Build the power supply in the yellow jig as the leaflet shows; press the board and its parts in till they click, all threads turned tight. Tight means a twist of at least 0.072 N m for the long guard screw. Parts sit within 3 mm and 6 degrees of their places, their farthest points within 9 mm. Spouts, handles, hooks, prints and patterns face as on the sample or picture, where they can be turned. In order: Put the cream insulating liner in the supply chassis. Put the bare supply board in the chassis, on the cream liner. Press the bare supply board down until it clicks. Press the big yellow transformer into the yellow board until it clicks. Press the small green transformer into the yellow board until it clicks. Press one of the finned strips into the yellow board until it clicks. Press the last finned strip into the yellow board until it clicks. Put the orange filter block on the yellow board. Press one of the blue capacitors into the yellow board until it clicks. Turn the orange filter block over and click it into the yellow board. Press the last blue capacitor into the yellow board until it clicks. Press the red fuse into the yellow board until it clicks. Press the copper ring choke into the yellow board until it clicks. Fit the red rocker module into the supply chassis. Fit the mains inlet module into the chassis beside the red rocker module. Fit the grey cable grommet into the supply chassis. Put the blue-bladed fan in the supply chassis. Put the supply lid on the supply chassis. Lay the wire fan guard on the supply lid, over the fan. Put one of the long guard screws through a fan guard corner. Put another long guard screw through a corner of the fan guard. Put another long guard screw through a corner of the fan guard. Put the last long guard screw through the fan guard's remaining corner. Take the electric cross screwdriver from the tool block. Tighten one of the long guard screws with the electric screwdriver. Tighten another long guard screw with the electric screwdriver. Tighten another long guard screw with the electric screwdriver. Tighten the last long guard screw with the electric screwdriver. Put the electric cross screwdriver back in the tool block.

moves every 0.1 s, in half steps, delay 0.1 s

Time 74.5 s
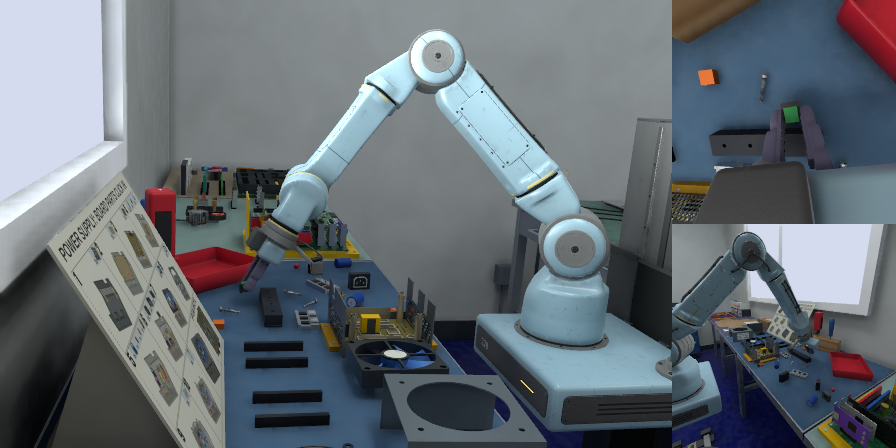C512 R463598534454588486472501596016e540493552

R527486500507500472500e508492498
R532488502507500468500e505496497
R535490503507502463500e500498491
R538492501508502463500e496500487
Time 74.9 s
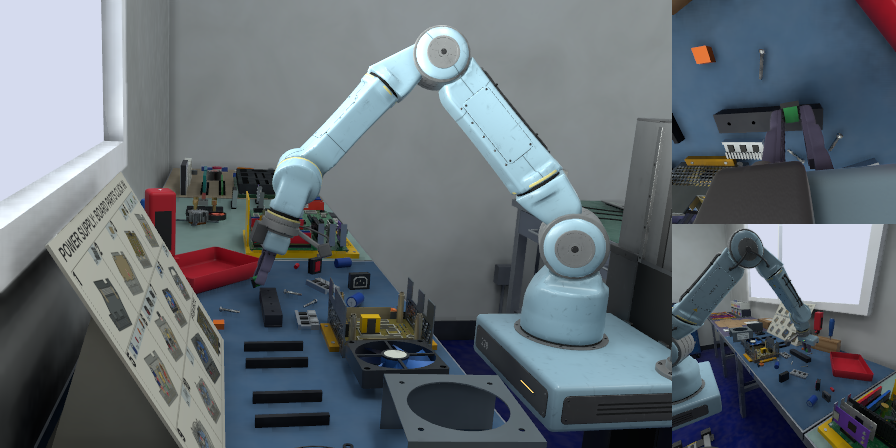C512 R469595534473596489474503596016e542491552

R537494502508502463500
R537496502507502463500
R537498502508502463500
R537502502509502464500
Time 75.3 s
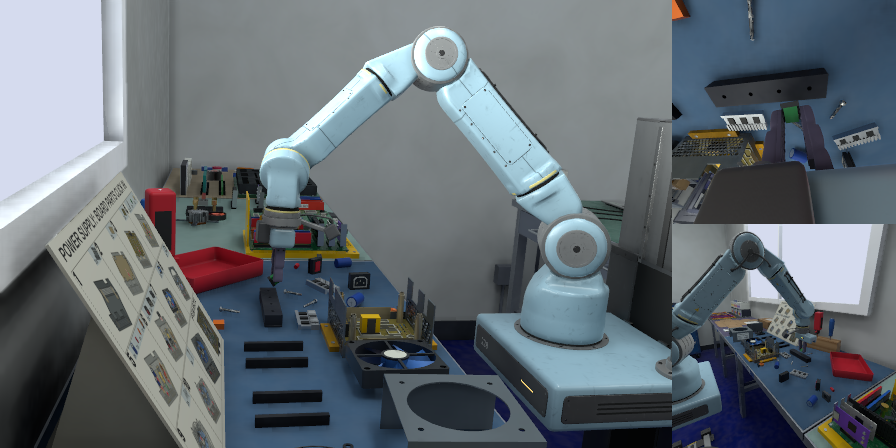C512 R477593534501600495477505597016e541492549

R537506502509502464500
R538508504508502463500
R537512502508502463500
R537514502509502464500
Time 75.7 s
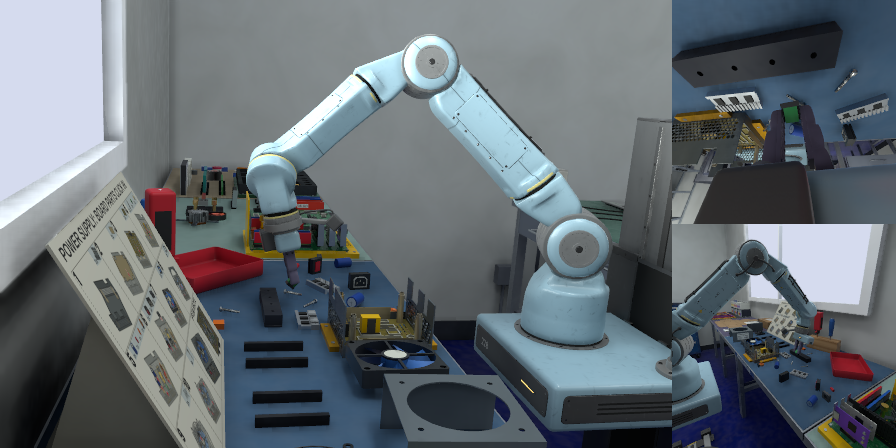C512 R485594535528596500480505598016e536495546

R537512502509502464500
R537512502509502464500
R535512503509500464500
R537512502510500462500
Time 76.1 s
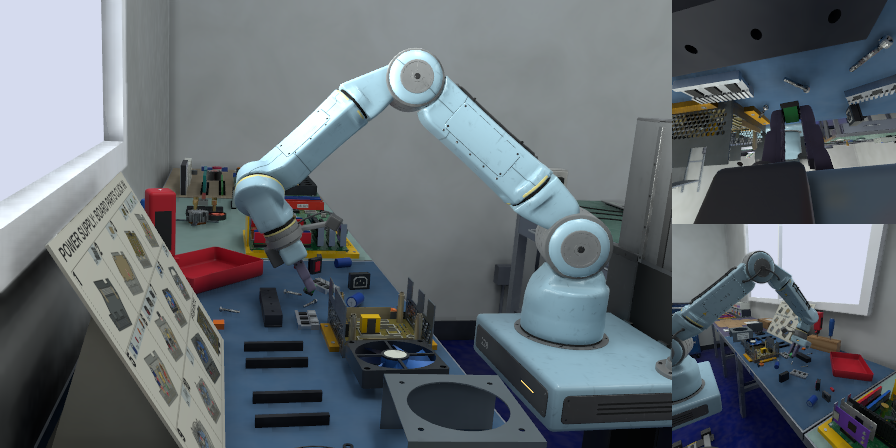C512 R492597535549587505482504598016e530501543

R536510500511502463500
R534510501509502464500
R532508502508502467500
R526508503507500474500
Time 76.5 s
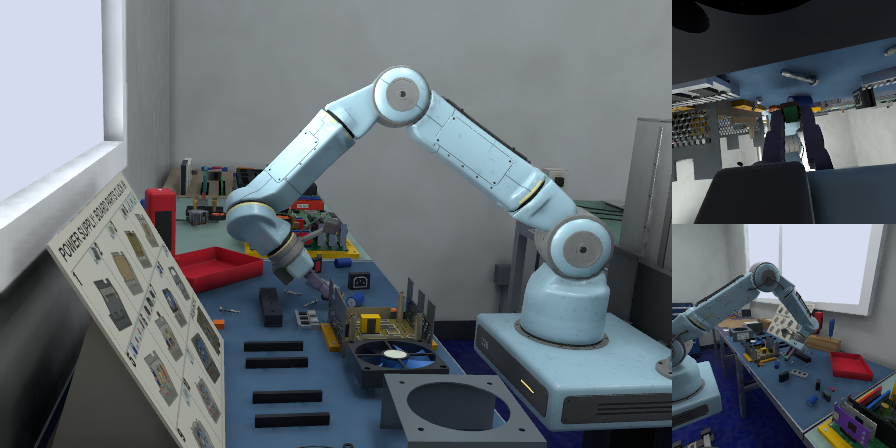C512 R500599535571570510484502599016e524509541

R518506500506500481500
R509504500504500489500
hold
hold
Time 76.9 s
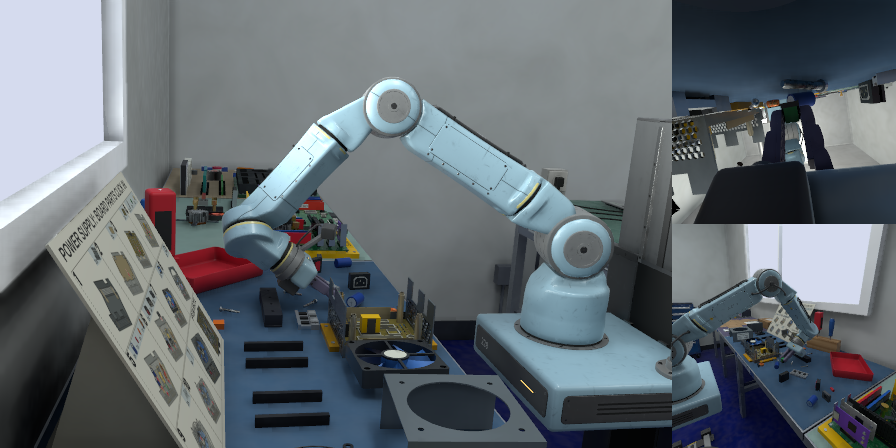C512 R504600536580558512484500599016e521514539

R500500500
hold
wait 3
R500506500
R500512500
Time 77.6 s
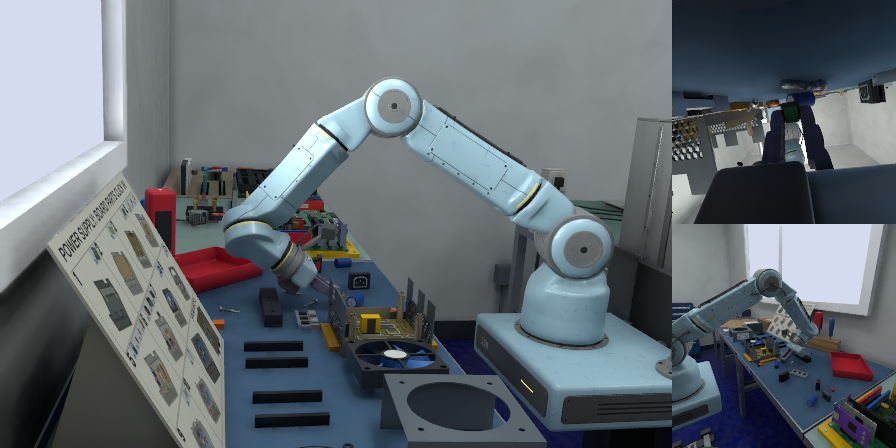C512 R504600536580558512484500599016e521514539

R500514500
R500512500500500500510
R500508500
hold
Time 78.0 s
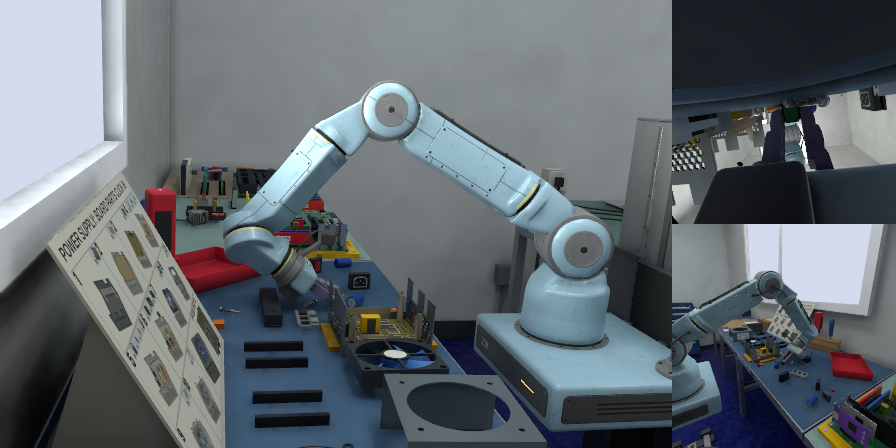C512 R504603536580558512484500599019e520515539

hold
R499500498
R500500496
hold
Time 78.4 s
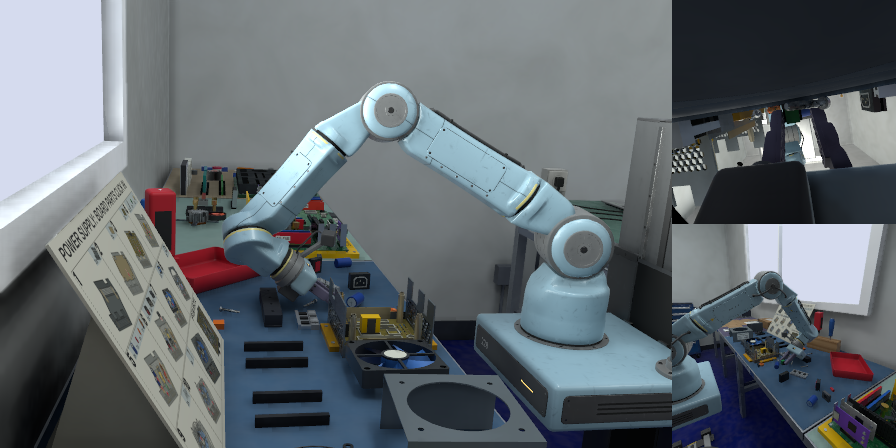C512 R504603535580558512484500599027e520516539

R501500497497500508500
R501500497497500517500
R502500499495500527500
R499500498493500532500
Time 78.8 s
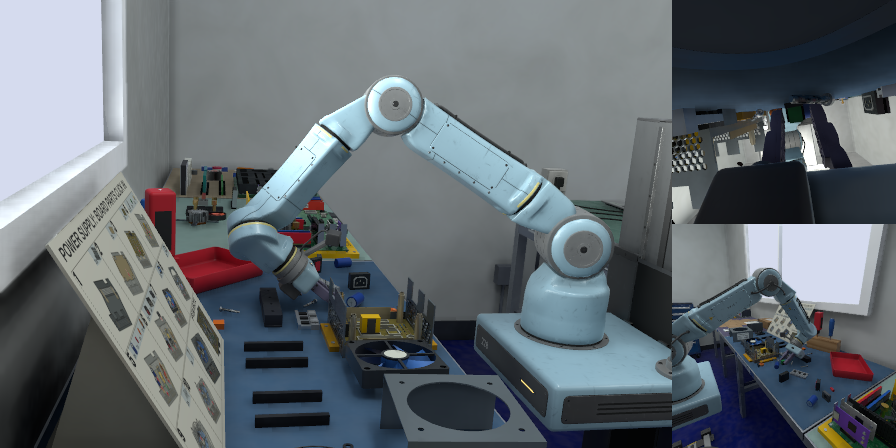C512 R504603535575565512484501599027e521513539

R498500501494500534500
R498500501495500536500
R500500500493502537500
R500500500493500537500
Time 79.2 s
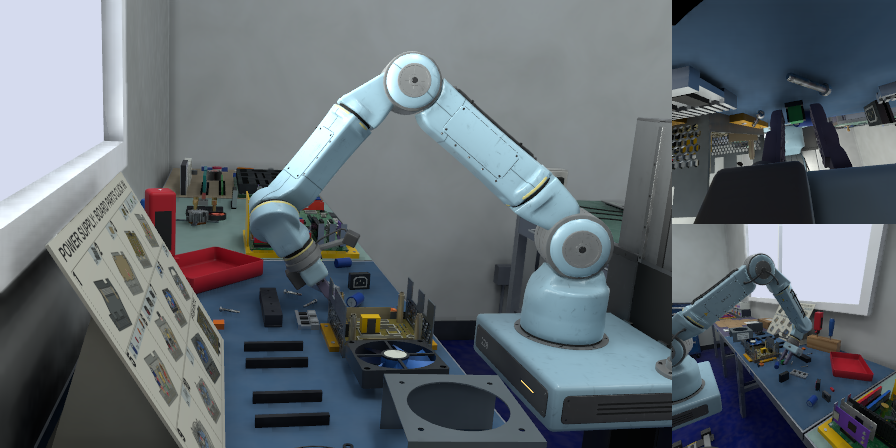C512 R504603535556582509484500599027e529503541

R500502500493500537500
R499502498493500537500e541462516
R498500501493500537500
R498500501493500537500
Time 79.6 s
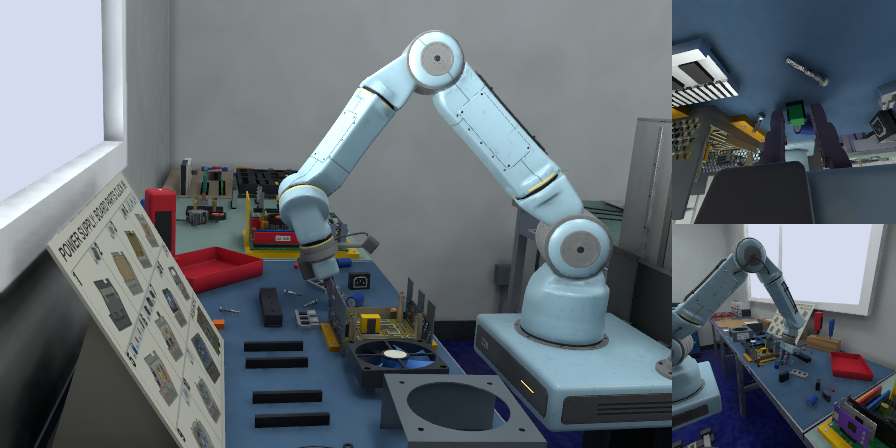C512 R504604534531595504484501599027e538494543

R499500498494500534500
R499500498493500532500
R498500501495500527500
R499500503496500520500
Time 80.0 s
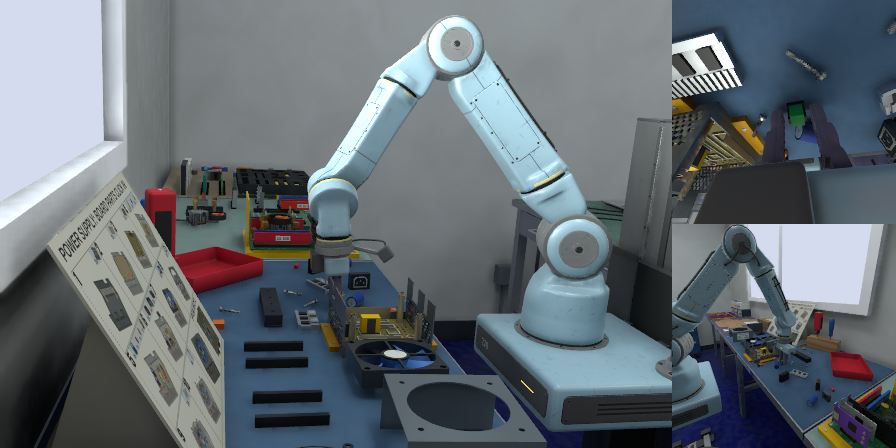C512 R504604535507600500484501599027e546487545

R499500503498500510500
R498500505
hold
hold
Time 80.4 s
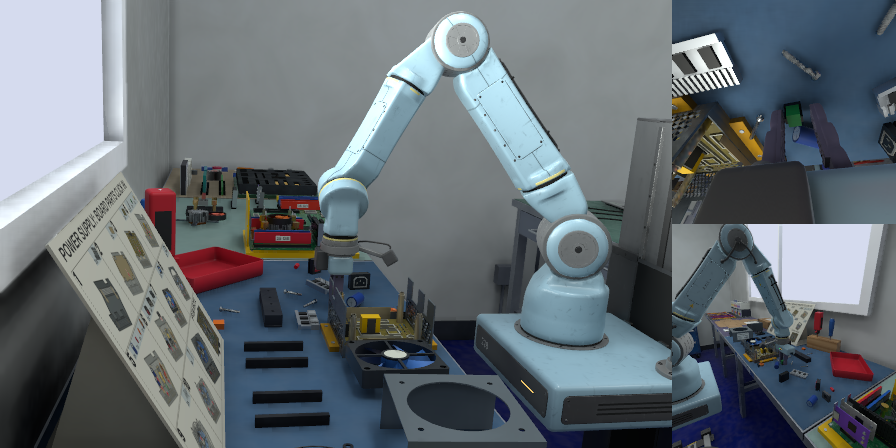C512 R503604535501600499484501599027e548485545

R500500500500500500473
hold
hold
hold
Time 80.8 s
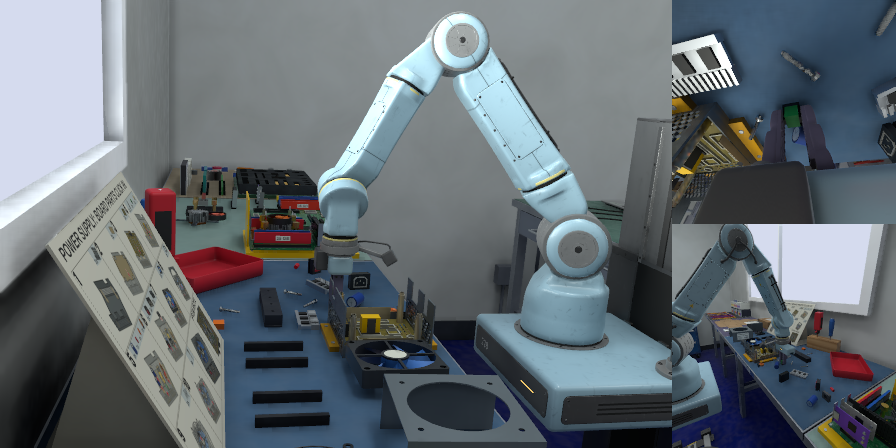C512 R503604535501600499484501599017e548485545

hold
hold
hold
hold
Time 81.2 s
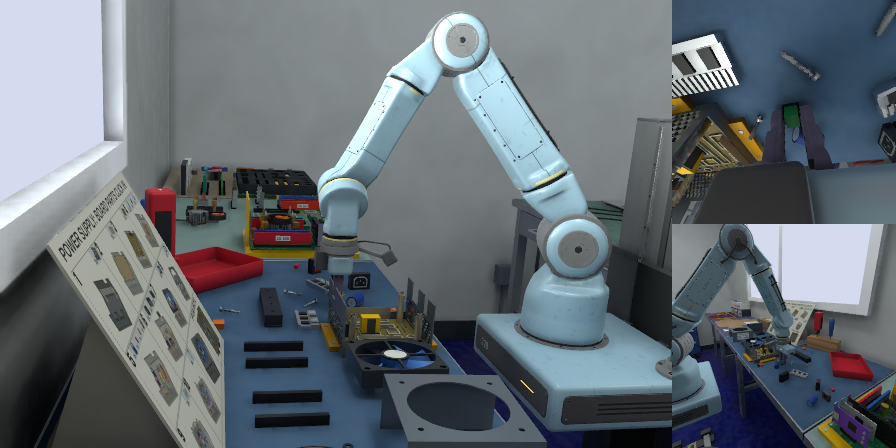C512 R503604535501600499484501599016e548485545

R508480489
R516464479
R520464473
R516478474
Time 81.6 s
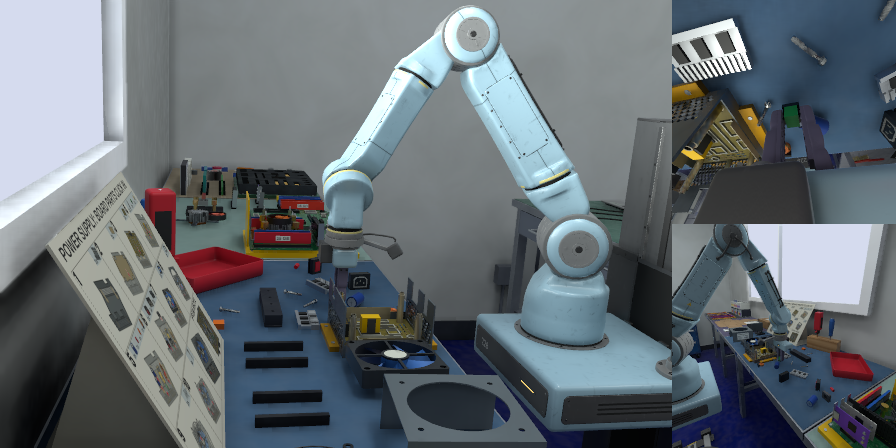C512 R506599532500600499485501599016e552483544

R517484476
R521486474
R529484459
R538480446
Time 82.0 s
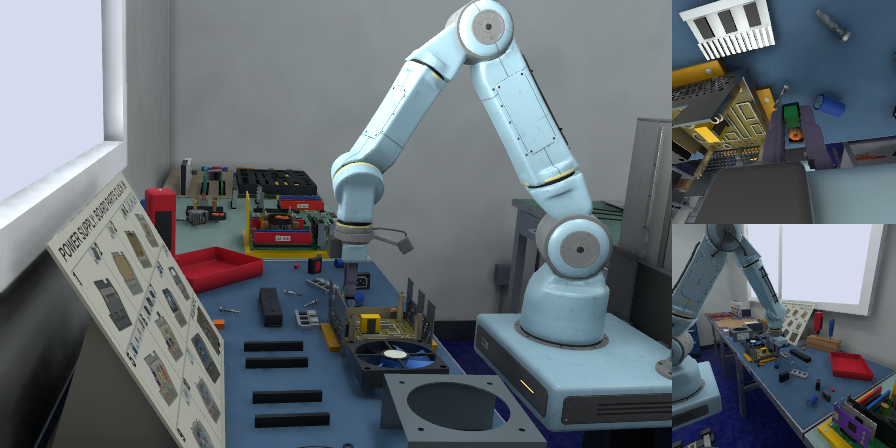C512 R509596528501600499485501599016e556480541

R537482449
R529488459
R522494472
R519494475
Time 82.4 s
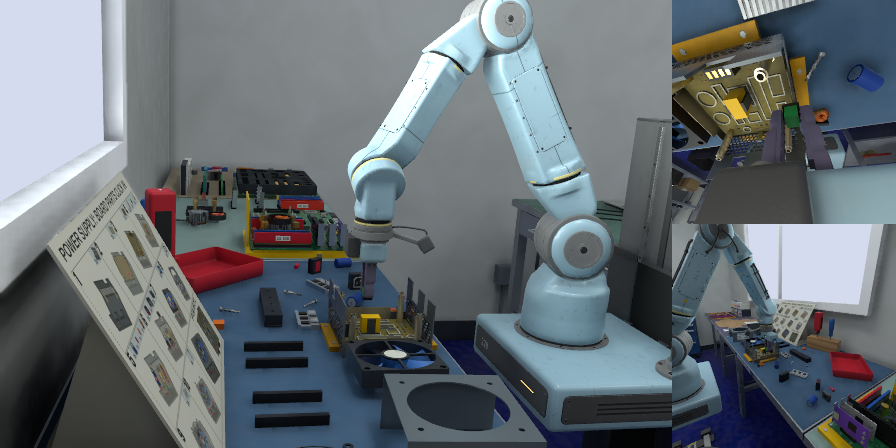C512 R517592516501600500485500599016e562476535

R525496464
R535498452
R532502456
R525508468
